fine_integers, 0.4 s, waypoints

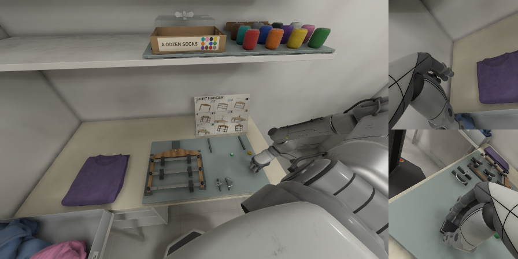R 271 -547 802, 0 1 -100, 21 98 1, 19, tips 16 33 134, 25 68 135, 7 68 136, -11 44 66. L 496 448 1172, 0 0 -100, -100 0 0, 104, tips 9 10 133, 25 -112 135, 6 -113 135, -11 -113 131. Base. Head -29 46. Camera 124 -40 1535, 61 -33 -72, -48 -88 0
27094,-54684,80230,3320,31213,89,1863,1568,3296,13392,2529,6795,13537,664,6764,13559,-1066,4373,6592,49561,44811,117200,22208,-22208,-28,10370,877,990,13309,2491,-11246,13485,647,-11257,13531,-1139,-11329,13127,0,0,0,-4993,7980

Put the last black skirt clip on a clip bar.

28716,-48871,83104,3736,31183,75,373,1752,5308,12712,2456,5808,13259,609,5695,13143,-1067,4499,6107,49558,44828,117187,22196,-22197,-14,10370,877,990,13309,2492,-11246,13485,647,-11256,13531,-1140,-11329,13127,-7,0,1,-4989,7979
